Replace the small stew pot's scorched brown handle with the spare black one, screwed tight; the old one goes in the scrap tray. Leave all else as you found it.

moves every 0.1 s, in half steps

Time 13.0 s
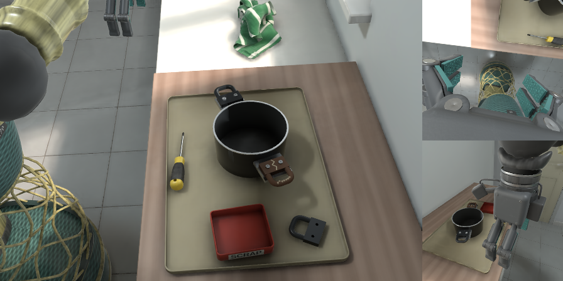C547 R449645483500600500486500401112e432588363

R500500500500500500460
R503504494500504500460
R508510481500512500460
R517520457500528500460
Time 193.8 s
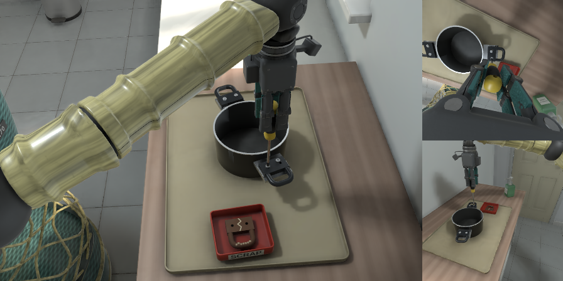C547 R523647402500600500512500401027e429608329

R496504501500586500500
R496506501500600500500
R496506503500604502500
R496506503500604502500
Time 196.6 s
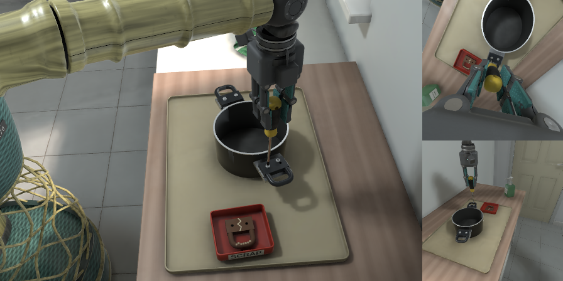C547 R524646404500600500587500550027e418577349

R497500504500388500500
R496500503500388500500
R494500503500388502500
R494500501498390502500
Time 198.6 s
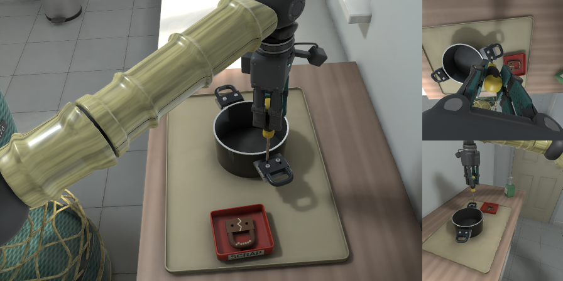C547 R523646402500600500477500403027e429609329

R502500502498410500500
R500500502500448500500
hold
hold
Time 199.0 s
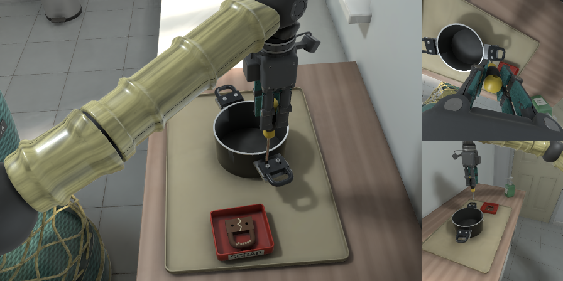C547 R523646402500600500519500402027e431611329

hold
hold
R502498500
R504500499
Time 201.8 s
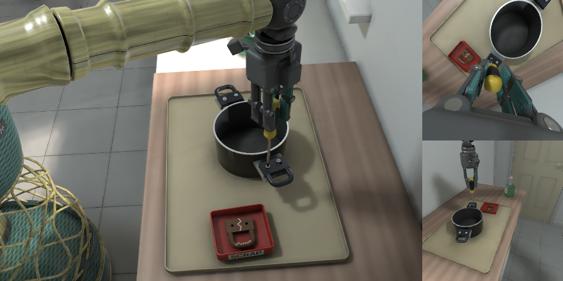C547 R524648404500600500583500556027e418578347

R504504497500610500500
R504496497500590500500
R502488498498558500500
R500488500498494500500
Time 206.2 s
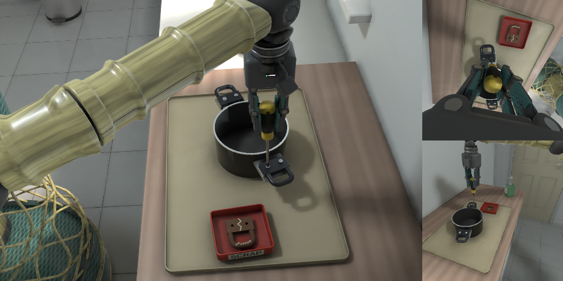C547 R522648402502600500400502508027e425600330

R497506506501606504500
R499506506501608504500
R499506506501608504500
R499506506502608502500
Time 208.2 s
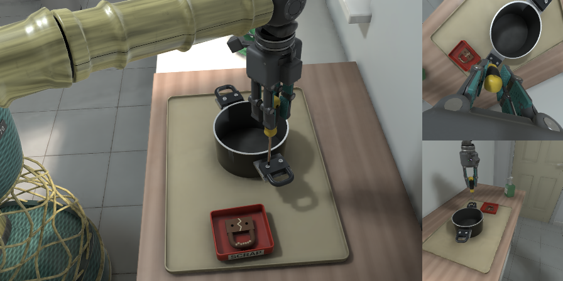C547 R524646405500600500568500573027e418579347

R492500503500388500500
R492500499500388500500
R494500499500390500500
R496500499498392502500
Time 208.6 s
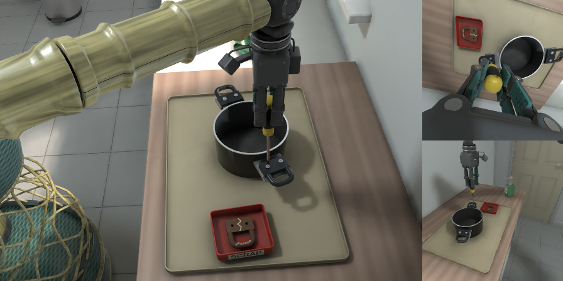C547 R522646404500600500491500600027e421587339

R497500496498394502500
R497498496500394500500
R497500496500392500500
R497500496500392500500
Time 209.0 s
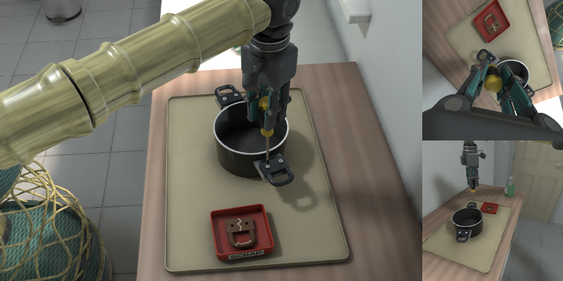C547 R522646403501600500422501562027e423594334

R499500496498394502500
R501500496498396502500
R501500496500398500500
R503500496500398500500
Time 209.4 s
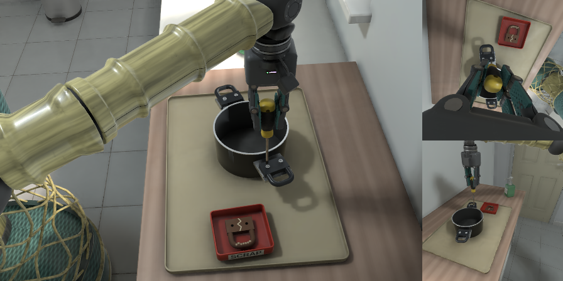C547 R522647402500600500401500489027e426601330

R503498496500396500500
R504500499498396502500
R504500501498398500500
R504500501500398500500
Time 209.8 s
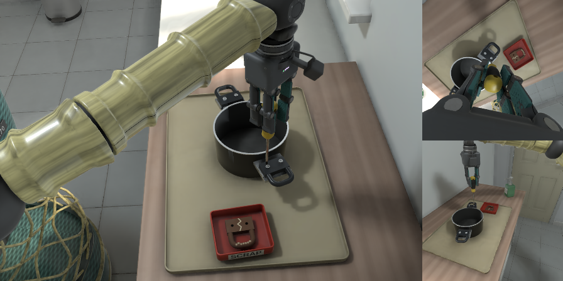C547 R523647402500600500437500422027e428606329

R506500501500396500500
R506498501498396500500
R504500503498398500500
R503498504500418500500
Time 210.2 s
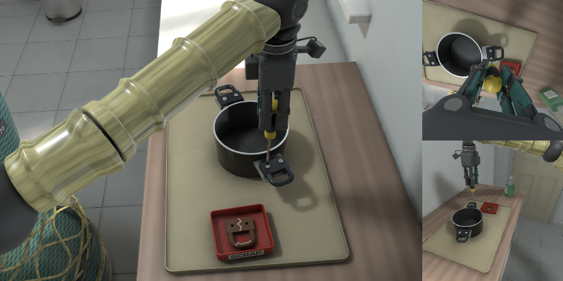C547 R524646402500600500508500400027e431611329

R500500502500456500500
R500500502
hold
hold
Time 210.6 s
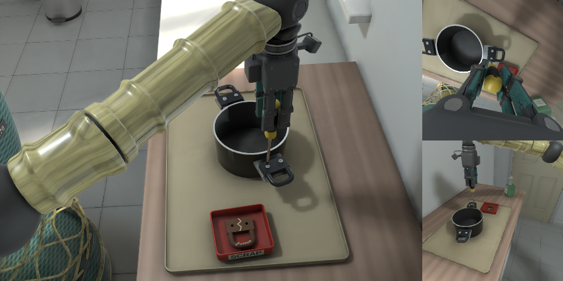C547 R524647402500600500520500402027e431612329

hold
R500506500500510500500
R500512500500524500500
R498510498500554500500
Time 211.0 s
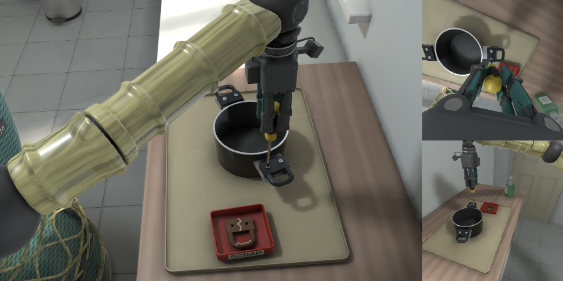C547 R524648402500600500506500400027e431612329

R496504497500586500500
R494504497500600500500
R494504499500602502500
R494504501500594502500
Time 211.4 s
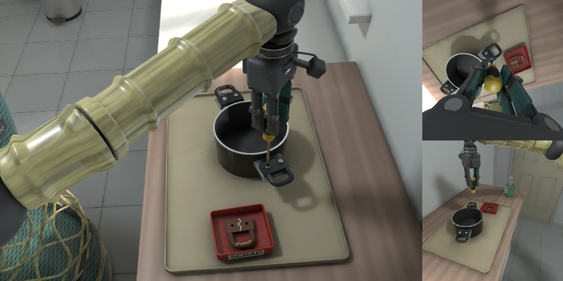C547 R523648401501600500437501422027e429608328

R494504501500578502500
R496504501500564502500
R496504501500558502500
R496504503500558502500
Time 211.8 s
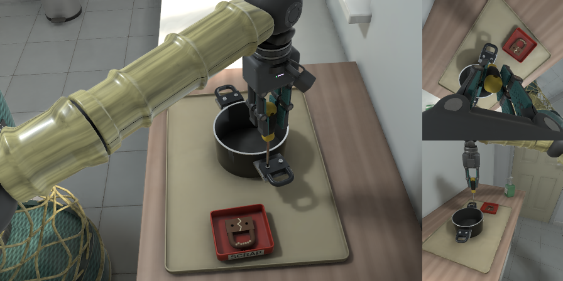C547 R522648401501600500408501461027e427604328

R497504504500558502500
R497504504500558502500
R497504504500558502500
R496504503500558502500
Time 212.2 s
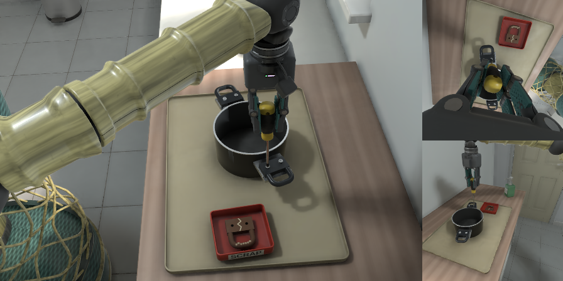C547 R522648402502600500400502504027e425601330

R497504504501556504500
R497504504501558504500
R497504504501558504500
R500500500500478500500
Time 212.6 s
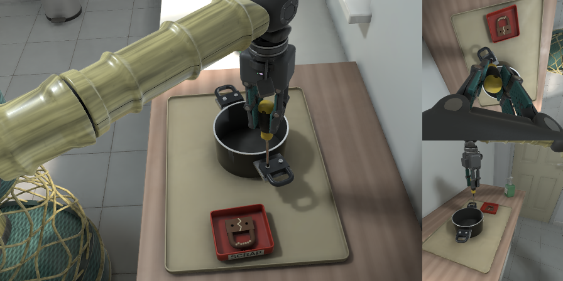C547 R521648403502600499408502539027e424597331

R502500498
hold
hold
hold
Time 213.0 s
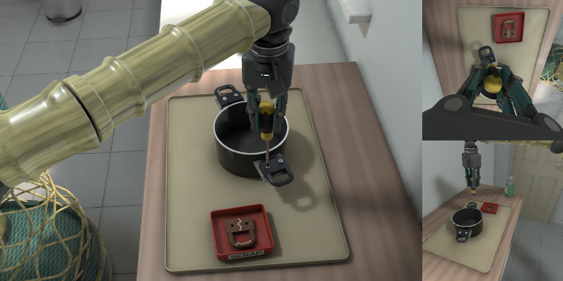C547 R522648402502600499402502521027e425599330

R502500502500514502500
R502502502500530502500
R500502502500534502500
R500502502500530500500
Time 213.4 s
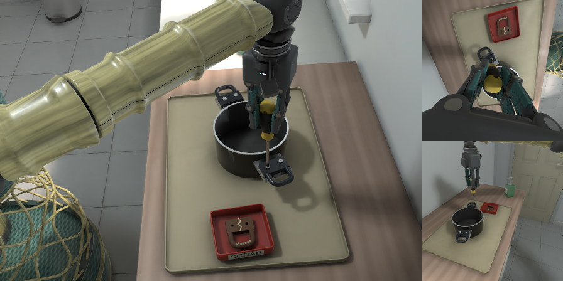C547 R522648403500600500408500540027e425598332

R500502502500518500500
R500502502500508500500
hold
hold
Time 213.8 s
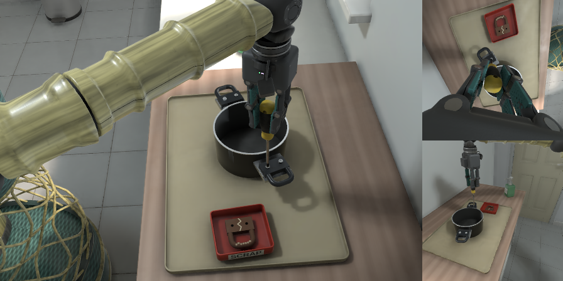C547 R522648403500600500411500545027e425597332

R500502500500494500500
R500502500500486500500
R500494500500486500500
R500486502500490500500
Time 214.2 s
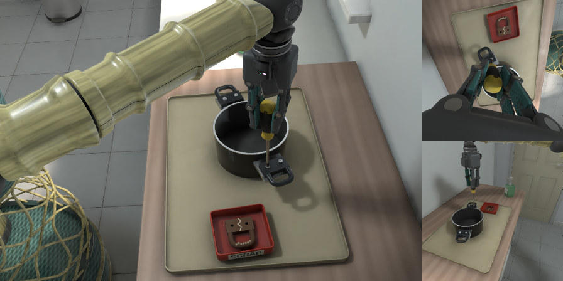C547 R522647402500600500407500538027e425597332

R500484502500494500500
R498488502500502500500
R505490505500530500500
R513490508500556500500
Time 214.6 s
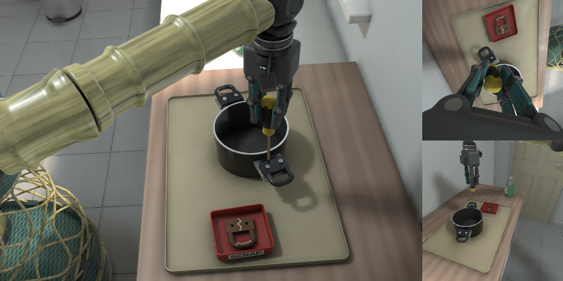C547 R523645403500600500414500550027e425596333

R522494513500568498500
R526500515500570498500
R524504513500568498500
R519506510500566500500
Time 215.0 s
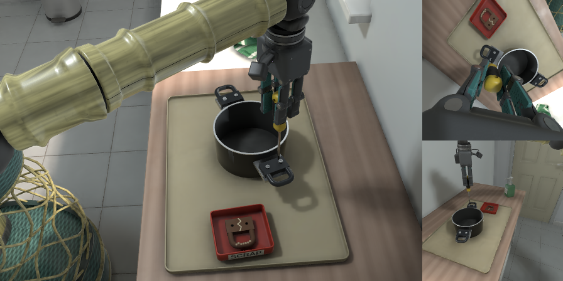C547 R528645406500600500450500587027e427593340

R509502507500556500500
R503500504500540498500
R500498500500520498500
hold
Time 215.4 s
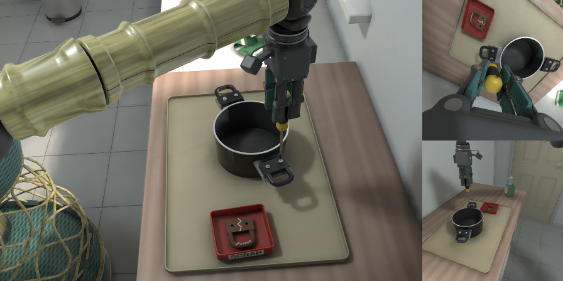C547 R529645406501600499473501596027e426591343

R500500502
R498500502500500500500
hold
hold
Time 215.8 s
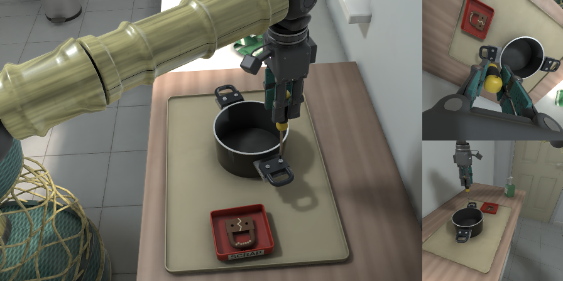C547 R529646407500600499473501596027e426591343

R500508500502508500500
R500516500502524500500
R500512500500556500500
R502510502500586502500
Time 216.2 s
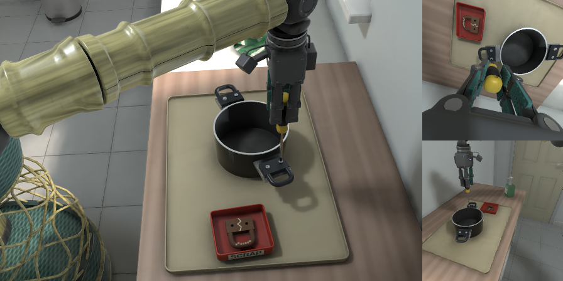C547 R529647407501600500503500600027e426590344

R503506506500600502500
R504506503500602502500
R504506501500604500500
R504508501500604500500
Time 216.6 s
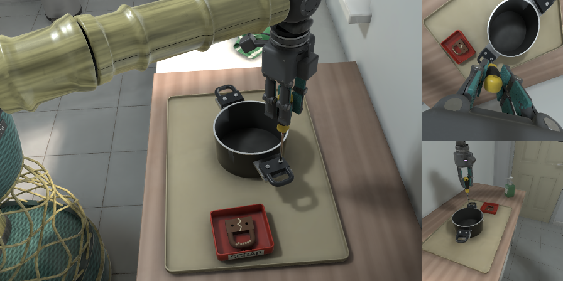C547 R530647407500600500572500569027e424584349

R504508501500604500500
R504506499500600500500e489470536
R504496499500580500500
R502490500500546500500
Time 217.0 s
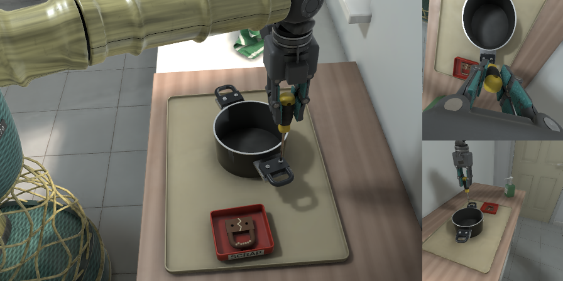C547 R531647407500600500599500512027e422579356

R498488500498480500500
R496494501498420500500
R496498501500392500500
R494500501500388502500
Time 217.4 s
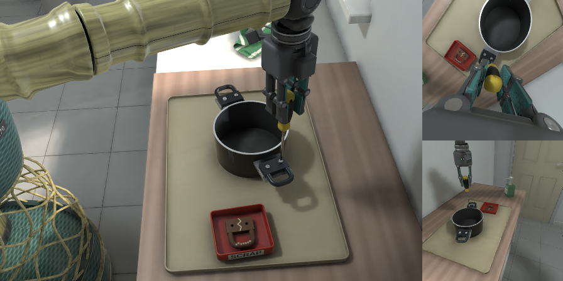C547 R530646407500600500576500565027e423582352

R494498501500390502500
R494500501500390500500
R496500499500392500500
R496500497500392502500
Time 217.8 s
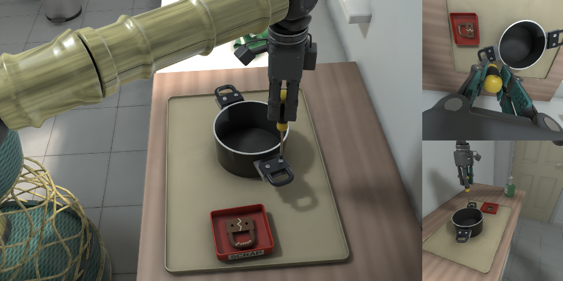C547 R529646407500600500504500600027e425588345

R498500498500392502500
R498500498500392500500
R497500496500394500500
R499498494498396500500
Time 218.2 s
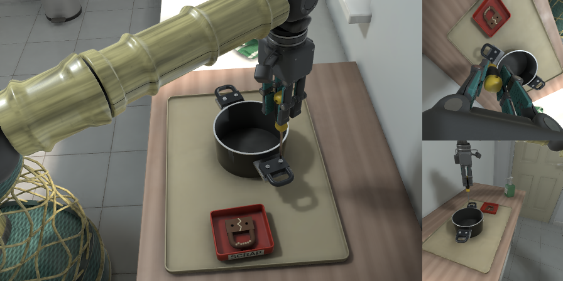C547 R528646406500600500431500572027e428595340

R501500496498396500500
R502500498500396502500
R502500498500396502500
R504500497500398500500
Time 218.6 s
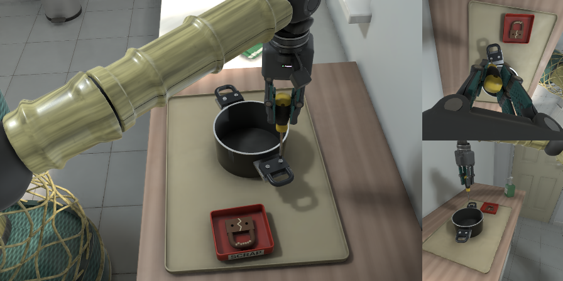C547 R529646405500600500400500502027e430601337

R504500499500398500500
R504498499498398500500
R502498500498398500500
R504500501500396500500
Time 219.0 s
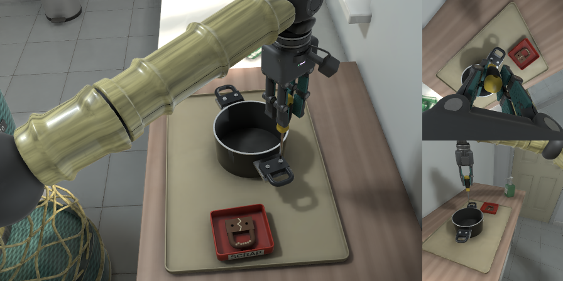C547 R530646404500600500427500432027e432606336

R504500501500396500500
R504500503498398500500
R503498504498398500500
R503498506500396500500
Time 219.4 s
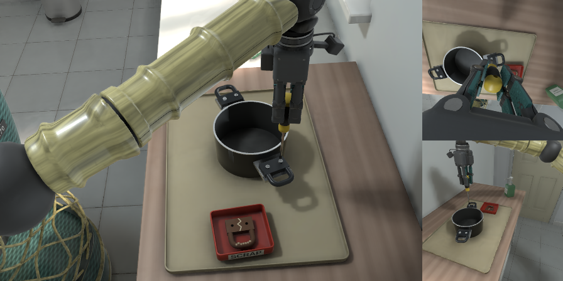C547 R531646405500600500496500400027e435611336

R503500504500416500500
R502500502500458500500
hold
hold
hold
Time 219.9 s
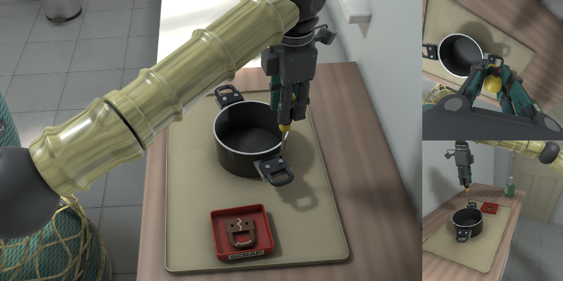C547 R531646405500600500525500403027e436613336

hold
hold
R498508498500508500500
R500516498500522500500
R499512496500554500500
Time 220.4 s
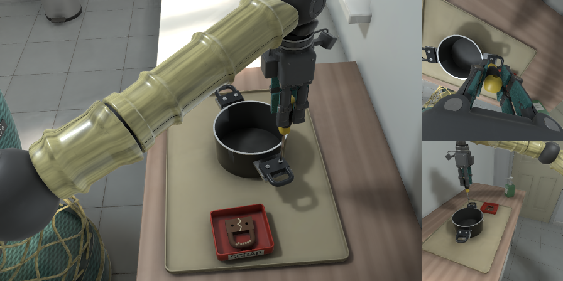C547 R531647405500600500517500401027e435613335

R497504496500586500500
R496506497500600500500
R496506497500602500500
R494506499500604500500
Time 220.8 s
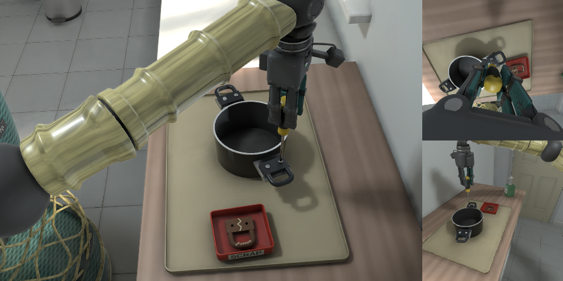C547 R530647404501600501450501413027e433609335

R494506501498604502500
R494506503500602502500
R494506503500602502500
R494506503500604502500
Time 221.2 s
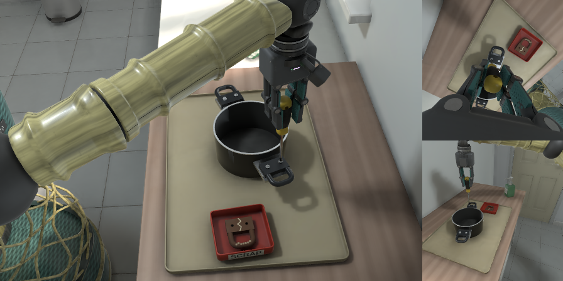C547 R529647404501600500404501473027e431604335

R497506504500604502500
R497506506500604502500
R499506508500606502500
R499506508500606502500
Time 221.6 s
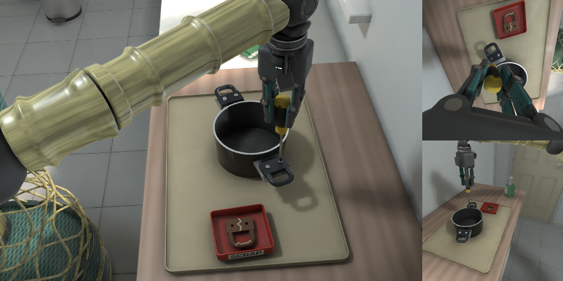C547 R529647405501600500413501549027e429599338

R501506506500608502500
R503506506502608500500
R504506503502608500500e491470523
R506506503500608500500
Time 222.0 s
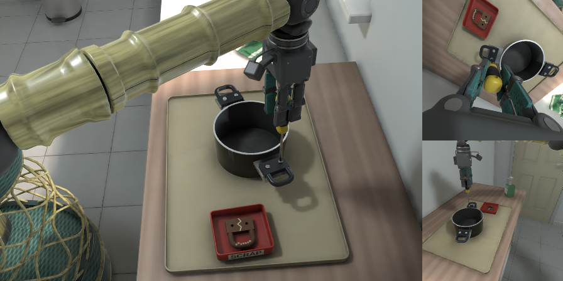C547 R529647406500600500475500597027e427593342

R506506501500608500500
R506506499500608498500
R506506497500610498500
R505506495500612498500
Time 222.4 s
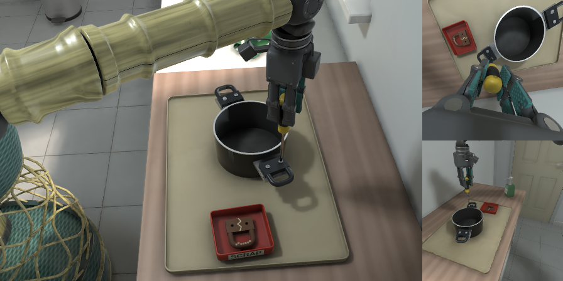C547 R530647406500600501553500585027e425587348

R503506496498612500500
R501506496498614500500
R501500496498596500500
R499492496498568500500
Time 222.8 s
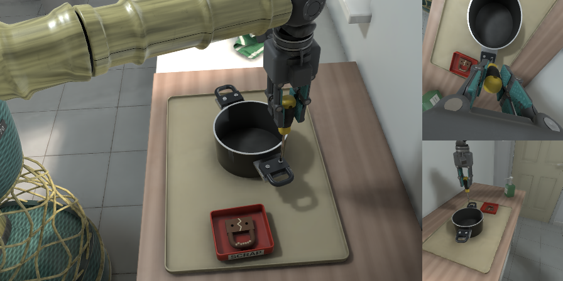C547 R531647406500600501598500522027e423581353

R500488498498510500500
R498490502498442498500e505508489
R501498504500400500500e511522478
R501500504500388502500
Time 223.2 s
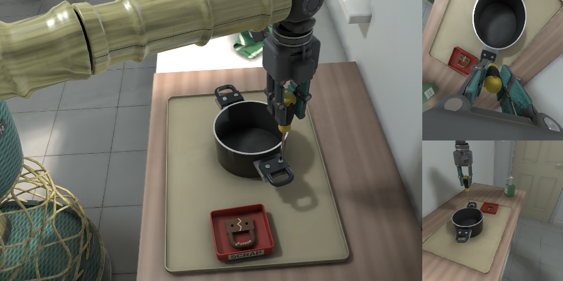C547 R531646406500600500587500549027e423582352

R499500506500388500500
R497498506500390500500
R496498503500392500500
R496500503500392500500
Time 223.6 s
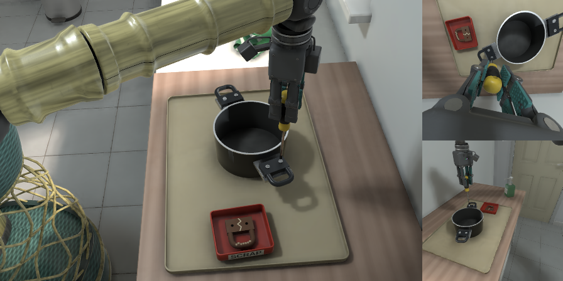C547 R530646406500600500522500598027e426588346

R496502503500392502500
R494500503498392502500
R496500503498392500500
R496498501500394500500
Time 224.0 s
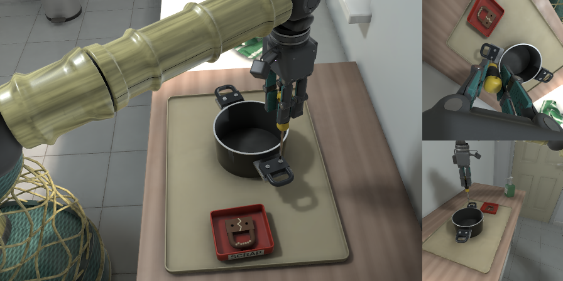C547 R530646407500600499444501583027e428595342

R496500499500394502500
R496500499500394502500
R498500498500394500500
R497498496500396500500
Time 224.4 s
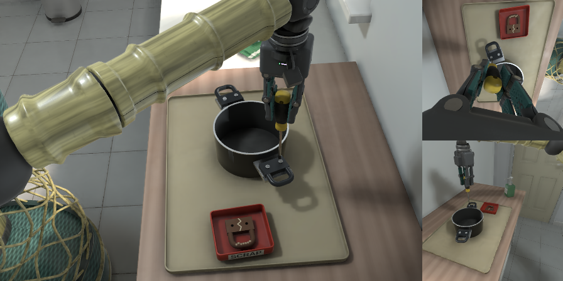C547 R529646406500600500402500517027e430601338

R497500496500398500500
R500500498498398500500
R500500498498396500500
R500500498498396502500
